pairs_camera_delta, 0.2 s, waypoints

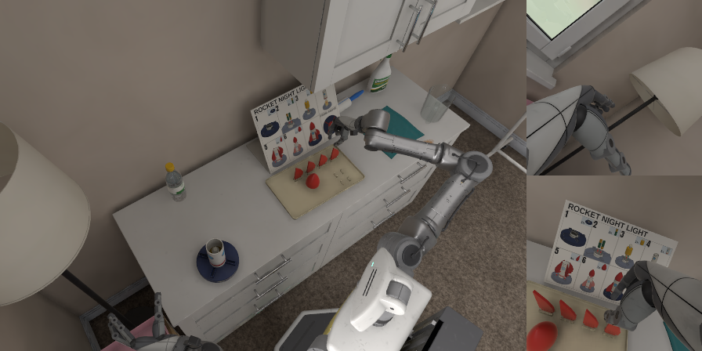R 284 -144 1509, -28 62 74, -46 -76 46, 12, tips 15 30 134, 16 71 136, 7 47 80, -11 43 72. L -336 348 979, -49 -76 43, 87 -38 31, 104, tips 9 10 133, 25 -112 135, 7 -113 135, -11 -113 131. Base. Camera 1333, 2 -56 -83

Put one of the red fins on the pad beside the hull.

R: position x=+38 y=-5 z=+33 rotation rx=-0.4 ry=-3.1 rz=-2.8 grip=+1 thumb thumb_x=+0 thumb_y=+0 thumb_z=+0 index index_x=+0 index_y=+0 index_z=-1 middle middle_x=+0 middle_y=+0 middle_z=+1 ring ring_x=+0 ring_y=+0 ring_z=+0 | L: position x=+0 y=+0 z=+0 rotation rx=+0.1 ry=-0.1 rz=-0.1 | base forward=+0 left=+0 turn_left=+0.0
